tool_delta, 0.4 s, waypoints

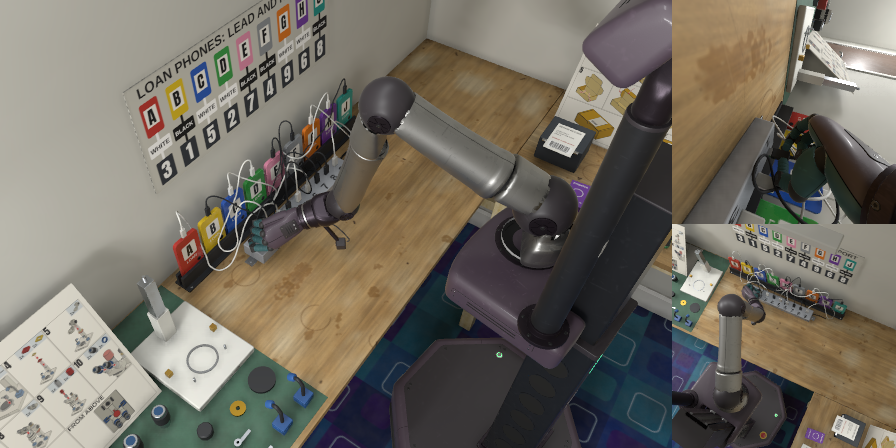R -190 1109 913, -73 49 49, -56 -1 -83, 4, tips 17 33 106, 18 60 109, 6 45 64, -10 43 56, -22 42 51. Base. Camera 1168, 0 76 65, 100 0 0

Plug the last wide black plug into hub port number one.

R505497503508500504496t503521488i504479486m500500499r500500500l500500500
